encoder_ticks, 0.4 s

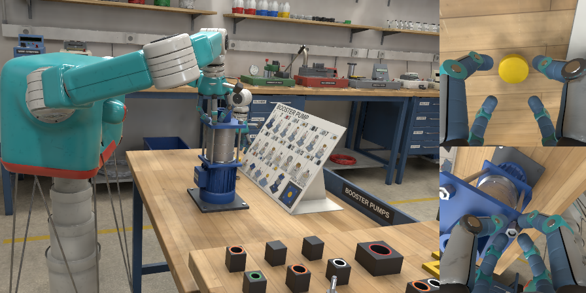R joints 103 50 -69 105 106 -86 -103, 433 -84 271, 8 16 -98, -100 -1 -8, 20, tips 0 -17 123, 17 0 123, 0 17 124, -17 0 123. L joints 79 61 -83 76 -85 75 -1, 552 361 54, 0 0 -100, 86 -52 0, 60, tips 0 37 123, 37 0 123, 0 -36 123, -36 0 123. Torso joints 349. Base. Camera 387 -1174 498, 6 96 -27, 100 -4 7
3222,2617,1260,3238,3256,1072,881,20,0,-17,123,17,0,123,0,17,124,-17,0,123,2943,2742,1109,2913,1082,2906,2040,60,0,37,123,37,0,123,0,-36,123,-36,0,123,349,0,0,2048

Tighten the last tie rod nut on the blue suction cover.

3213,2592,1276,3216,3249,1032,567,0,0,-8,123,11,0,123,0,9,123,-11,0,123,2943,2741,1109,2912,1082,2906,2040,60,0,36,123,37,0,123,0,-36,123,-36,0,123,349,0,0,2048
